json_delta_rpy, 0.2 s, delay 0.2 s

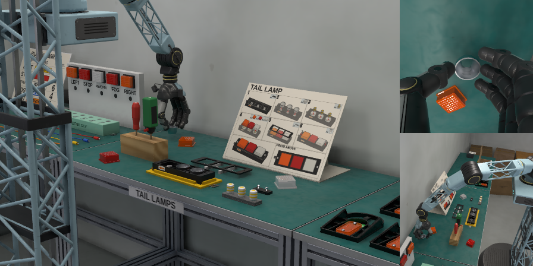R 799 316 62, 3 0 -100, 100 -1 3, 41, tips 0 -30 175, 30 27 177, 0 33 179, -30 27 177. Camera -1049 -1587 669, 71 67 -24, 69 -73 0

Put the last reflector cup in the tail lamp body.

{"arm": {"position": {"x": -18.9, "y": -49.3, "z": 11.2}, "grip": 0.17}}
